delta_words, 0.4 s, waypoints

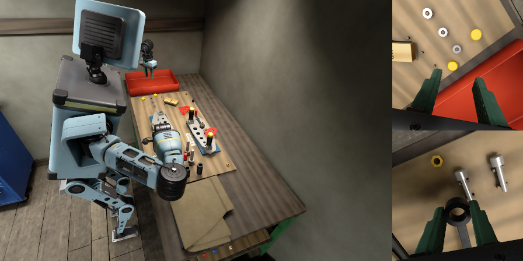R -100 838 683, -1 100 0, -21 0 98, 31. L -271 699 1317, 0 100 1, -86 0 51, 42. Base. Camera 903, 6 67 74, 100 -9 0

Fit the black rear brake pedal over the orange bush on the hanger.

R left 12 up 29 away 92 cw 33 close 30 L away 1 tipaway 0 B500500500
